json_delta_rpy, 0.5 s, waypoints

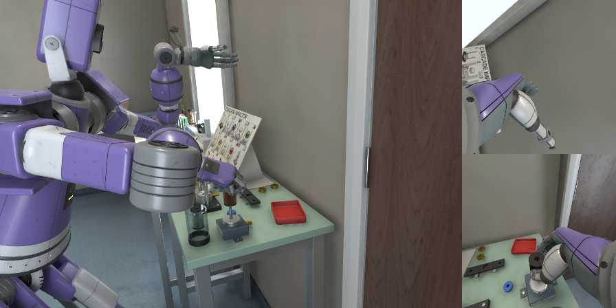R 440 53 136, 17 55 -82, 96 -29 1, 30, tips 15 25 124, 24 70 125, 7 70 125, -10 40 63. L 483 400 498, 94 -33 3, -32 -90 28, 96, tips 15 12 123, 21 -106 124, 4 -106 125, -13 -107 122. Base. Camera 442 -757 473, 1 96 -28, 100 -4 -8

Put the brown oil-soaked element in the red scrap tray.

{"right": {"position": {"x": 77.5, "y": 30.4, "z": 56.3}, "rotation": {"roll": -0.1, "pitch": 0.2, "yaw": 0.8}, "grip": 0.15, "thumb": {"thumb_x": 1.0, "thumb_y": 15.5, "thumb_z": -3.8}, "index": {"index_x": -1.0, "index_y": -9.1, "index_z": -1.8}, "middle": {"middle_x": -0.7, "middle_y": -8.5, "middle_z": -2.0}, "ring": {"ring_x": 0.0, "ring_y": 1.0, "ring_z": -5.6}}, "left": {"position": {"x": -0.1, "y": -0.2, "z": 0.2}}, "base": {"forward": 0.0, "left": -0.2, "turn_left": 0.0}}
